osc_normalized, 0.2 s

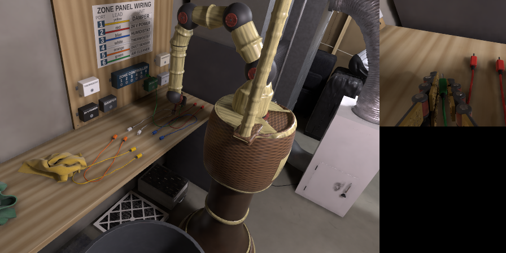R 523 -219 901, 26 -76 -60, -95 -32 0, 13. Base. Camera -228 1006 1738, 39 -72 -58, -83 -55 12

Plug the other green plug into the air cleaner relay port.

[0.001, 0.002, 0.180, 0.000, 0.001, 0.151, 1.00, 0.000, 0.000, 0.000]
